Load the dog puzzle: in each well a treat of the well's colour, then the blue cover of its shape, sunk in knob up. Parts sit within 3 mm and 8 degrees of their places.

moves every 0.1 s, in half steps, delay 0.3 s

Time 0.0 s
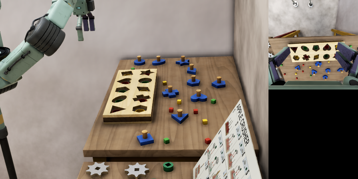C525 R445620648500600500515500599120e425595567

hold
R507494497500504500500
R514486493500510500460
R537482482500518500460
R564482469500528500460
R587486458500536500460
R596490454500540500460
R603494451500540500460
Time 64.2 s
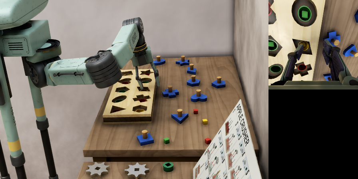C525 R505675647521598501598479503060e469624560

R500516498500502500500
R501506494500512498500
R502504490500524500500
R501504488500530500500
R501504488500530500500
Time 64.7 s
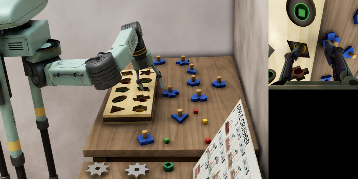C525 R506679647526597501597474504066e468625559

R499504487500530500500
R499504487498528500500
R500502492498520500500
R501500496
R500498498
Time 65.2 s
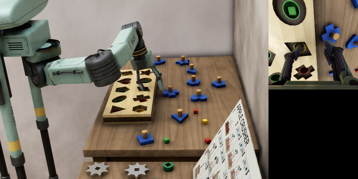C525 R506679645525597495595475480066e468623560

R500494498
R500484500
R498474502502500502461
R483478504503500513500
R469488510506500526500
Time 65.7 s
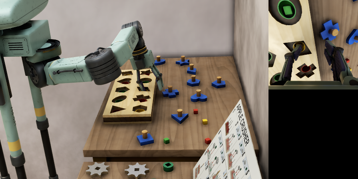C525 R506678644525597493593474474066e468621561

R460496514509500533500
R460498514511500535500
R475498509507500522500
R491498504
hold
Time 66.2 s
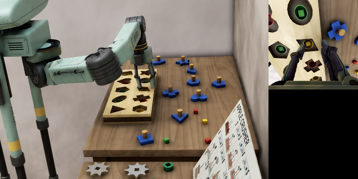C525 R500674646507600498596493474042e469622561

hold
hold
hold
R500502498
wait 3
R508500492
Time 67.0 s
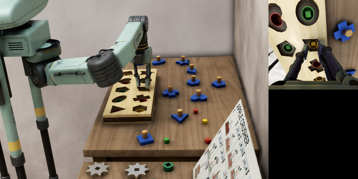C525 R498674647500600500596500473027e470623561

R520500482500498500500
R538500466500496502500
R554500453500496502500e491520486
R567500439500494500500
R574500433500492498500
R579500430498490498500
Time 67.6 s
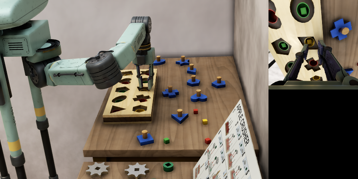C525 R502674643500600500597500475027e468625560

R579500430498488500500
R579502430498488500500e492482498
R579502432500488498500e494476501
R579502430500490498500
R577506431500490498500
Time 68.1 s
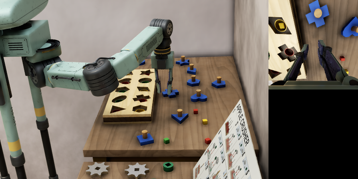C525 R521674626499600500598501482027e466629556

R571514438498492498500
R561518446498494498500
R543520463
R523518481498498498500
R510512494
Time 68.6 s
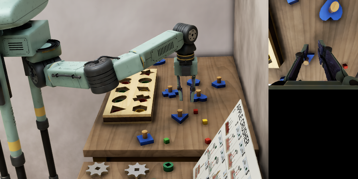C525 R540675609499600501600501491027e467628557

hold
R500500502500500500500
hold
R500500502
R500508500500498500500
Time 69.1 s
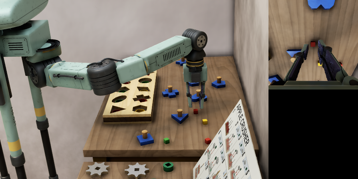C525 R546679603500600500600500493027e468630558

R500516500500496500500
R500524500
R500524502500498500494
R500518500
R500510500
hold
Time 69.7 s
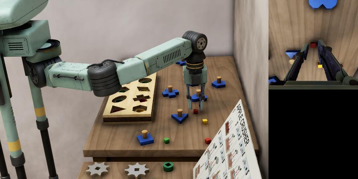C525 R546682603500600500600500495027e468631558

hold
R500500500500500500491
hold
hold
hold
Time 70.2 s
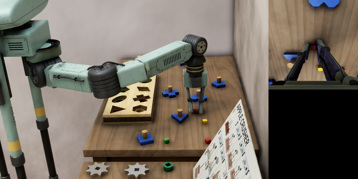C525 R546684603500600500600500495021e469632558

R500498500
R500488500500500500496
R498474500
R489452504
R477436509
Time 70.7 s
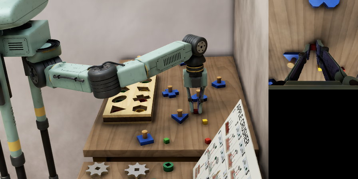C525 R546684603500600500600500495015e468632558

R454434521500502500500
R430444529
R412464536
R403480540500502502500
R401492539502504502500
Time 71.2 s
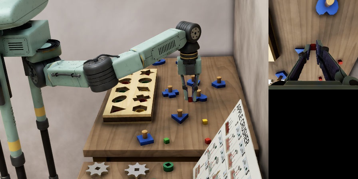C525 R540671606501600500600499494015e466626557

R399498541502504502500
R401504541
R400508543500502502500
R407514539
R419520533502502502500
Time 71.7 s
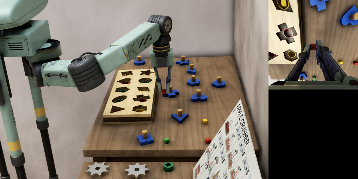C525 R515667616501600500600499492015e456622550

R448524521502502502500
R475524511
R493516505
R498506502
hold
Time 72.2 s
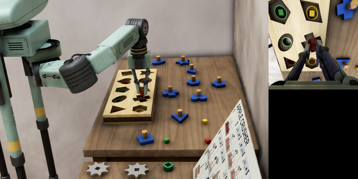C525 R496671624500600499600499491015e450621547

hold
R500508500
R500514500
R500518500
R500518500
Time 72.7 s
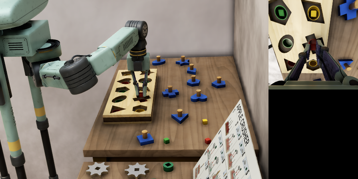C525 R496673624500600500600500491015e450622547

R500514500
R502508500500500500510
R500502500500500500507
R500500500
hold
